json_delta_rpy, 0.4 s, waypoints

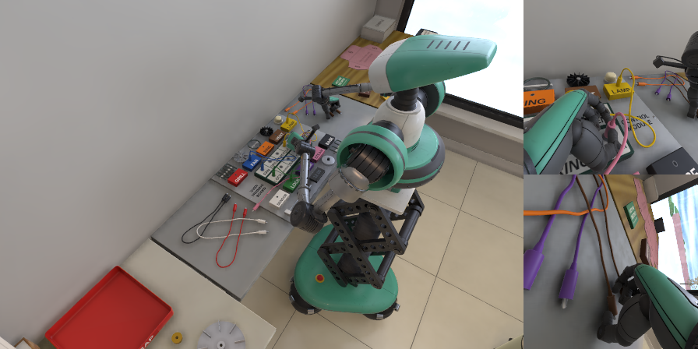R 393 -433 819, -43 -7 -90, 16 -99 0, 19, tips 17 23 107, 17 70 107, 7 44 74, -10 40 66, -22 39 59. L 403 -130 869, -4 -74 -67, -99 9 -5, 2, tips 19 -34 107, 19 -58 108, 6 -45 63, -10 -43 56, -22 -42 51. Base. Camera -98 951 1942, 37 -55 -75, -83 -56 0

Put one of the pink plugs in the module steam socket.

{"right": {"position": {"x": -0.5, "y": 0.8, "z": -0.4}, "rotation": {"roll": 0.1, "pitch": 0.1, "yaw": 0.0}, "grip": 0.10, "thumb": {"thumb_x": 1.0, "thumb_y": 4.8, "thumb_z": 0.0}, "index": {"index_x": 1.1, "index_y": -8.8, "index_z": 0.5}, "middle": {"middle_x": 0.0, "middle_y": -0.1, "middle_z": -0.7}, "ring": {"ring_x": 0.1, "ring_y": 0.1, "ring_z": 0.0}, "little": {"little_x": 0.2, "little_y": 0.0, "little_z": 0.0}}, "left": {"position": {"x": 0.7, "y": 2.4, "z": -6.6}, "rotation": {"roll": 4.8, "pitch": -0.2, "yaw": 0.5}, "grip": 0.00, "thumb": {"thumb_x": 0.1, "thumb_y": -10.5, "thumb_z": -5.5}, "index": {"index_x": 1.3, "index_y": 9.6, "index_z": -5.9}, "middle": {"middle_x": 0.0, "middle_y": 0.0, "middle_z": -0.1}, "ring": {"ring_x": -0.1, "ring_y": -0.3, "ring_z": -0.1}, "little": {"little_x": 0.7, "little_y": 0.9, "little_z": 0.6}}, "base": {"forward": 0.1, "left": 0.1, "turn_left": 0.0}}
